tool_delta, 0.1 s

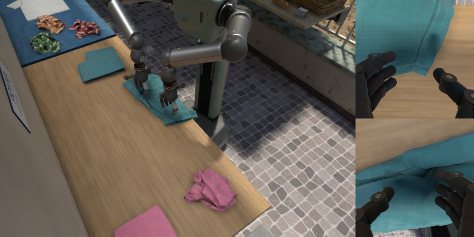R -205 997 1048, 1 100 0, -46 0 89, 61, tips 0 -40 145, 23 38 147, 0 38 147, -23 39 147. L -46 971 877, 0 100 0, 51 0 -86, 55, tips 0 37 145, 23 -35 146, 0 -36 147, -23 -35 146. Base. Camera 1898, -1 77 64, 100 1 0

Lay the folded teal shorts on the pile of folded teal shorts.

R496495502501500503501t500499500i500500500m500500500r500501500 L504503497500500502501t500500500i500500500m500500500r500500500 B500500500
